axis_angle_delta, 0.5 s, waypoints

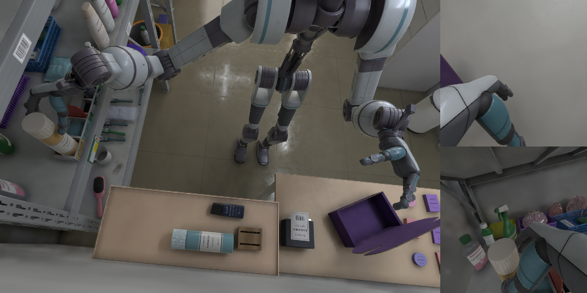R 422 -868 293, 64 -25 -73, -37 -93 0, 78, tips 21 9 153, 30 107 155, 6 107 155. L 571 136 379, 61 -78 15, -79 -61 4, 119, tips 21 13 152, 30 -130 154, 6 -130 154. Base. Camera 760 -348 1045, -37 4 -93, -5 100 6

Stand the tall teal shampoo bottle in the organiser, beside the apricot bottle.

right position: -3.8 7.1 2.1; rotation: 0.05 -0.07 1.00 7.3; gripper: 8.6; thumb: 0.0 -0.4 0.0; index: 0.0 0.4 0.0; middle: 0.0 0.4 0.0
left position: 0.0 0.0 0.0; thumb: 0.0 0.0 0.0
base: 0.0 0.0 0.0
